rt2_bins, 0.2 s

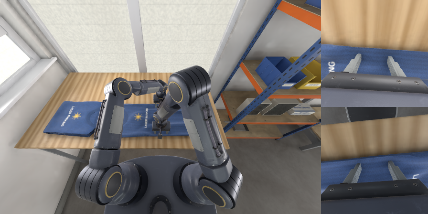R 356 -4 18, 0 1 -100, 0 100 1, 70. L 579 -3 17, 0 0 -100, 0 -100 0, 68. Base. Head 0 54. Camera 46 0 754, 58 0 -81, 0 -100 0

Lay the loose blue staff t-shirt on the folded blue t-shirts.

0 127 128 124 128 128 128 92 128 128 125 128 128 128 96 128 128 128 128 128
